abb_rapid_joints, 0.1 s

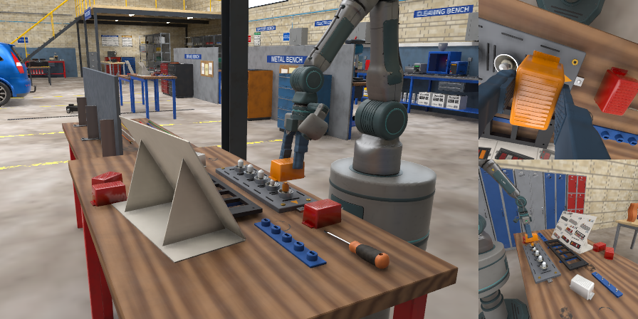R joints 5 1 142 5 31 -5, 356 -18 983, 11 3 -99, 6 100 4, 54. Torso joints 173. Base. Camera 1097 880 1301, -50 -83 -25, -86 51 1
MoveAbsJ [4.9,0.5,142.4,4.5,31.0,-4.9], vmax, fine, tool0;
g_MoveTo 54.0;
Set_torso [173.1];
Set_base [0.0,0.0,0.0];

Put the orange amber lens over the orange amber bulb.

MoveAbsJ [4.8,0.9,142.1,4.4,31.1,-4.8], vmax, fine, tool0;
g_MoveTo 48.1;
Set_base [-1.2,0.2,0.0];
